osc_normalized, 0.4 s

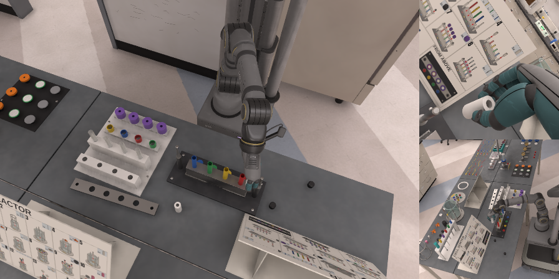R 486 206 207, 0 1 -100, 96 28 0, 15, tips 13 22 105, 20 50 106, 6 50 106. Base. Camera 830 205 990, -47 -17 -86, -38 93 2

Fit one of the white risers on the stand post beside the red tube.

[-0.163, 0.130, 0.012, -0.004, -0.010, 0.043, 1.00, 0.000, 0.000, 0.000, 0.000, 0.000, 0.000, 0.000, 0.000, 0.000, 0.000, 0.000, 0.000]
